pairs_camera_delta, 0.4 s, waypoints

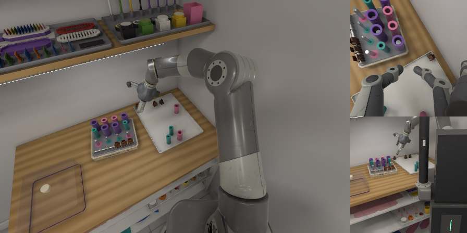R -199 -57 903, -42 55 72, 4 -78 62, 25, tips 0 -26 176, 30 125 157, 0 23 179, -30 124 157. Base. Camera 778, 0 -66 -75

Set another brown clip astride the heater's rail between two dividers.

position x=+15 y=-23 z=+21 rotation rx=+0.2 ry=+21.7 rz=+25.6 grip=-1 thumb thumb_x=+0 thumb_y=+0 thumb_z=+0 index index_x=+0 index_y=+0 index_z=+1 middle middle_x=+0 middle_y=+0 middle_z=+0 ring ring_x=+0 ring_y=+0 ring_z=+0 | base forward=+0 left=+0 turn_left=+0.0
